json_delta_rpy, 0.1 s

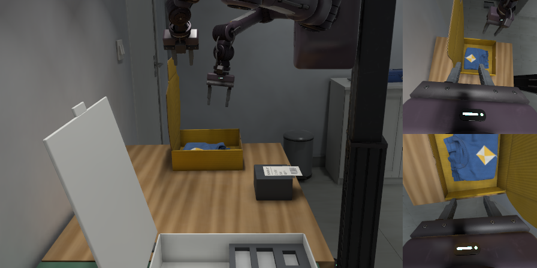R 446 -175 203, 12 10 -99, 97 20 13, 64. L 499 105 409, 15 -61 -78, -98 -22 -2, 41. Base. Camera 97 1368 554, 25 -92 -29, -97 -26 -3

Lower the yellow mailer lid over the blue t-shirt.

{"left": {"position": {"x": 10.1, "y": 2.2, "z": 4.3}, "rotation": {"roll": -1.8, "pitch": 0.0, "yaw": 0.0}}}
